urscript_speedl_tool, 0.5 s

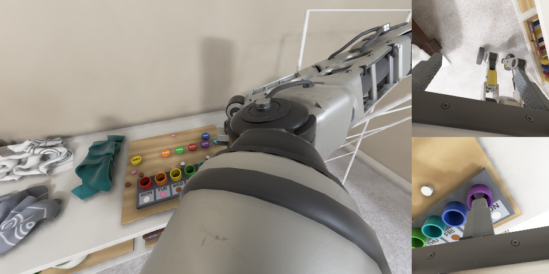R 94 426 345, 0 100 -8, 100 0 -8, 0. L -403 187 -199, 0 100 0, 40 0 91, 110. Base. Head -66 43. Camera 493, 0 68 73, 100 0 0

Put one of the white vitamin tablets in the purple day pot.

speedl(in_tool([0.004, 0.000, 0.042, 0.01, 0.10, 0.00]), a=5) # right
rq_move(255) # right
speedl(in_tool([0.000, 0.000, 0.000, 0.00, 0.00, 0.00]), a=5) # left
rq_move(0) # left
set_base([0.000, 0.000, 0.000])
set_head([0.00, 0.00])
